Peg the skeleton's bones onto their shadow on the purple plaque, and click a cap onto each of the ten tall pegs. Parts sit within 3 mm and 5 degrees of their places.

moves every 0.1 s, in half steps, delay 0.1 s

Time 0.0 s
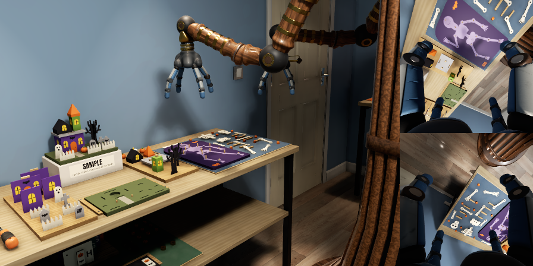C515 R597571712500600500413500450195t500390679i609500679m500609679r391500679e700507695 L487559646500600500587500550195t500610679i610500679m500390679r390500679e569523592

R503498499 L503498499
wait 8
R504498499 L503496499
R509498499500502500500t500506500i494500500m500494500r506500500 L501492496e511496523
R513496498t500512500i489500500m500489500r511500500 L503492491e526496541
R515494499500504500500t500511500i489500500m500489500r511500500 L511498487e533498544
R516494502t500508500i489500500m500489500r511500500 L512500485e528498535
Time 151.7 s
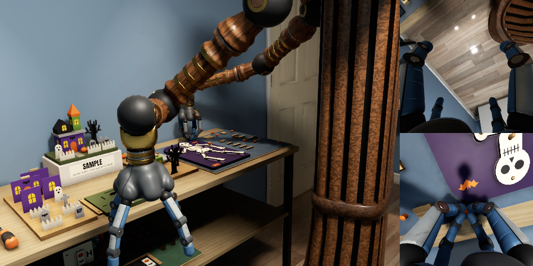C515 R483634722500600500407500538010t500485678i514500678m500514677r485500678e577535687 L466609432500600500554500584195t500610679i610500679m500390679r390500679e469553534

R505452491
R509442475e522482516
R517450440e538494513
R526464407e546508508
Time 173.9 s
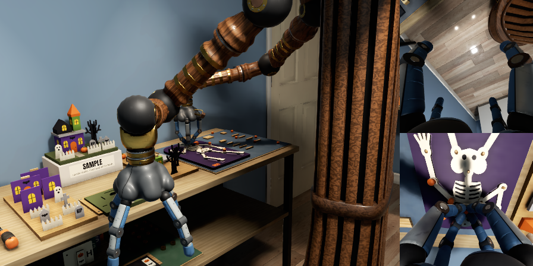C515 R481628684500600500400500500010t500485678i514500678m500515678r485500678e584537688 L466609432500600500554500584195t500610679i610500679m500390679r390500679e469553533

R502504501t500499500i501500500m500501500r499500500
Rt500498500i502500500m500502500r498500500
Rt500497500i502500500m500502500r498500500
Rt500497500i503500500m500503500r497500500
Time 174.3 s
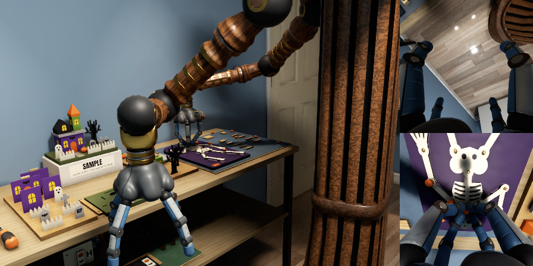C515 R481629684500600500400500500015t500482678i517500678m500517678r482500678e584537688 L466609432500600500554500584195t500610679i610500679m500390679r390500679e469553533

Ri503500500
Rt500502501i499500501m500499501r502500501
R503492499t500504501i497500501m500497501r504500501
R503486499
R501488498t500505500i495500500m500495500r506500500
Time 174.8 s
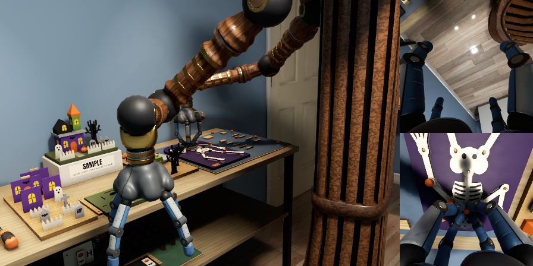C515 R481628684500600500400500500014t500483679i517500679m500517679r483500679e584537688 L466609432500600500554500584195t500610679i610500679m500390679r390500679e469553533

Rt500506500i494500500m500495500r506500500
R503500499t500504500i494500500m500495500r506500500
R503504499t500500499i499500499m500494500r501500499e491496501
R501510498t500505497i495500497m500497498r506500497
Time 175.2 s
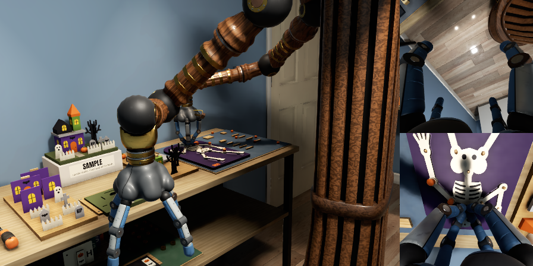C515 R481627684500600500400500500007t500486680i513500680m500513680r487500681e584536689 L466609432500600500554500584195t500610679i610500679m500390679r390500679e469553533

R501516498t500508496i491500495m500493495r510500494
R503522499i490501495
R503528499r510500495
Rm500493496
